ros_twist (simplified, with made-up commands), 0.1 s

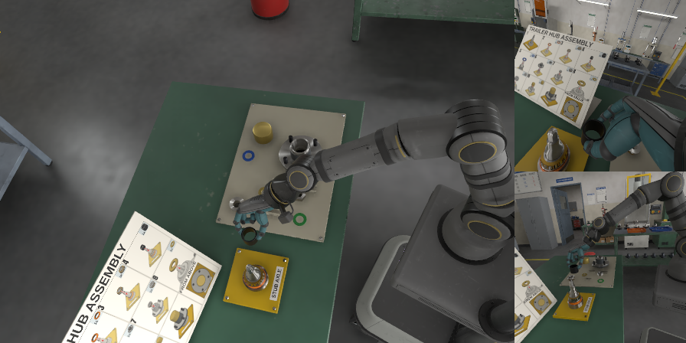R 497 286 147, -12 51 -85, 98 21 0, 19, tips 13 18 104, 13 62 105, 5 38 52. Base. Camera 201 484 1059, 35 -33 -88, -84 -52 -14

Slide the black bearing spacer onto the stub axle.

twist: {linear: {x: -0.064, y: 0.121, z: -0.001}, angular: {x: 0.01, y: 0.04, z: 0.18}}
gripper: {position: 0.004}
thumb: {thumb_x: 0.000, thumb_y: 0.000, thumb_z: 0.000}
index: {index_x: 0.000, index_y: 0.000, index_z: 0.000}
middle: {middle_x: 0.000, middle_y: 0.000, middle_z: 0.000}
cmd_vel: {linear: {x: 0.000, y: 0.000}, angular: {z: 0.00}}
